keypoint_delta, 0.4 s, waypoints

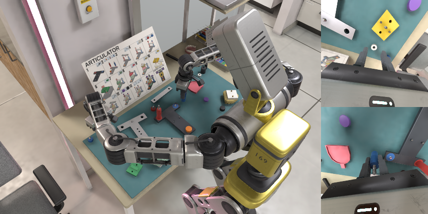R 110 1070 968, 0 100 0, -38 0 -93, 21. L -268 1081 760, 1 100 0, -64 0 -77, 38. Base. Camera 1138, 0 77 64, 100 1 0

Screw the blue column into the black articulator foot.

R484471485488499482511499519 L500500500 B500500500
